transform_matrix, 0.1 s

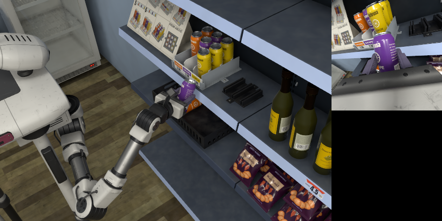R 642 -253 391, 92 34 -20, 32 -94 -12, 52. Base. Camera 90 -1113 1259, 35 65 -68, 83 -55 -11
matrix: 0.231 0.318 0.919 0.642 -0.041 -0.941 0.336 -0.253 0.972 -0.115 -0.205 0.391; gripper: 0.052
base: 0.000 0.000 0.000

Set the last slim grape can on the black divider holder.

matrix: 0.060 0.353 0.934 0.660 -0.073 -0.931 0.357 -0.302 0.996 -0.089 -0.031 0.429; gripper: 0.042
